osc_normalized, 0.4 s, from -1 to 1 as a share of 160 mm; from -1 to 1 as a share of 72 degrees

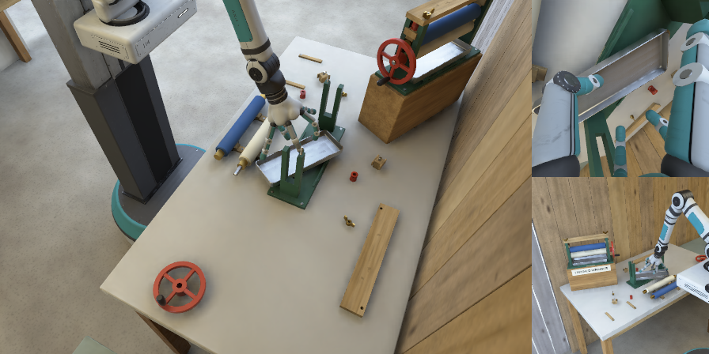R 639 -12 104, 48 -2 -88, 82 -35 45, 87, tips 0 -52 147, 113 -37 129, 30 41 147, -30 41 147, -113 -36 129. Base. Camera 890 -725 928, -27 53 -80, 89 45 0

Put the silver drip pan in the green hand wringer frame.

[0.049, -0.019, -0.036, 0.028, 0.143, -0.060, -0.53, 0.000, -0.083, 0.000, 0.000, 0.000, 0.000, 0.050, 0.071, 0.001, -0.055, 0.071, 0.001, 0.000, 0.000, 0.000, 0.000, 0.000, 0.000]
